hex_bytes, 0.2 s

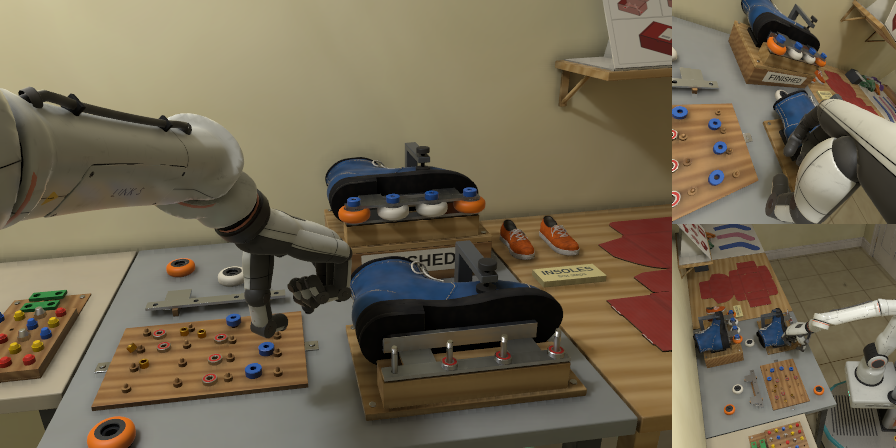R -72 405 648, 1 100 1, 68 -1 73, 16, tips 24 40 155, 25 93 156, 8 61 105, -14 57 94, -30 55 85. Base. Camera 516, -2 38 93, 100 5 0

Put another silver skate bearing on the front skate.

99E6C090D8067E97A0E22800800800800800800800800800800800800800800800800800800
